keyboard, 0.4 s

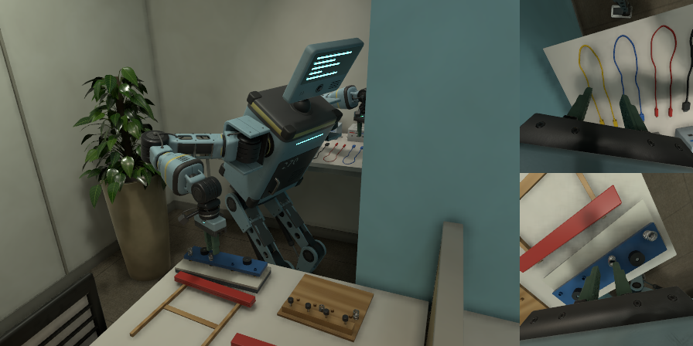R -185 706 1085, 0 100 -1, -67 1 74, 24. L 503 616 1928, 0 100 1, -61 -1 79, 50. Base. Camera 1547, -2 38 92, 100 5 0

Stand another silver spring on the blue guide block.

R> d69 r1 s47 q3
